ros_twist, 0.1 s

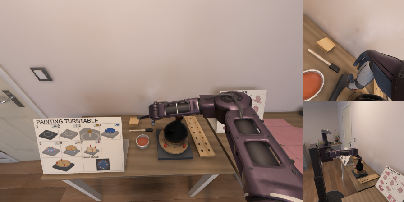R 560 -25 147, -1 0 -100, 100 -3 -1, 16, tips 14 18 91, 14 57 91, 5 37 62, -8 34 56, -18 33 51. Base. Camera 138 -4 642, 78 -2 -62, -3 -100 0

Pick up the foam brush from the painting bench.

twist: {linear: {x: 0.057, y: 0.120, z: -0.156}, angular: {x: 0.00, y: 0.00, z: 0.00}}
gripper: {position: 0.013}
thumb: {thumb_x: 0.004, thumb_y: 0.018, thumb_z: -0.009}
index: {index_x: 0.007, index_y: -0.026, index_z: -0.010}
middle: {middle_x: 0.000, middle_y: 0.000, middle_z: 0.000}
ring: {ring_x: 0.000, ring_y: -0.001, ring_z: -0.010}
little: {little_x: 0.000, little_y: 0.000, little_z: 0.000}
cmd_vel: {linear: {x: 0.000, y: 0.000}, angular: {z: 0.00}}
